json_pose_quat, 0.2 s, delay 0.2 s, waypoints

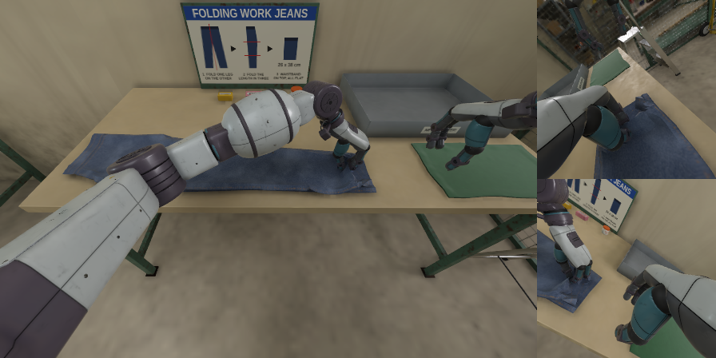R 625 -441 971, 1 0 -100, 100 -1 1, 56, tips 21 20 153, 30 96 155, 6 97 155. L 714 -248 834, 0 0 -100, 0 100 0, 0, tips 21 -56 150, 28 -74 156, 6 -69 153. Base. Head 0 49. Camera 235 0 1312, 66 0 -75, 0 -100 0
{"right": {"position": [0.625, -0.441, 0.971], "rotation": [0.006, 0.710, 0.704, 0.004], "gripper": 0.056, "thumb": [0.021, 0.020, 0.153], "index": [0.030, 0.096, 0.155], "middle": [0.006, 0.097, 0.155]}, "left": {"position": [0.714, -0.248, 0.834], "rotation": [0.001, 0.000, 1.000, 0.000], "gripper": 0.000, "thumb": [0.021, -0.056, 0.150], "index": [0.028, -0.074, 0.156], "middle": [0.006, -0.069, 0.153]}, "base": [0.000, 0.000, 0.000], "head": [0.001, 0.849]}

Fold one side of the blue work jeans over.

{"right": {"rotation": [0.011, 0.710, 0.704, 0.010], "index": [0.030, 0.097, 0.155]}, "left": {"position": [0.713, -0.252, 0.828], "rotation": [0.004, -0.002, 1.000, -0.004], "thumb": [0.025, -0.080, 0.139], "index": [0.029, -0.049, 0.145], "middle": [0.007, -0.060, 0.150]}, "head": [-0.007, 0.852]}
